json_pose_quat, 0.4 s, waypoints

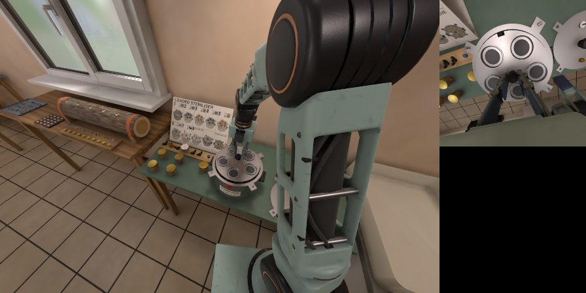R 455 104 212, 0 0 -100, -28 -96 0, 25. Base. Camera 1 144 724, 70 7 -71, 11 -99 0
{"arm": {"position": [0.455, 0.104, 0.212], "rotation": [0.001, -0.990, 0.142, -0.001], "gripper": 0.025}, "base": [0.000, 0.000, 0.000]}

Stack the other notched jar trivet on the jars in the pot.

{"arm": {"position": [0.454, 0.103, 0.181], "gripper": 0.015}}
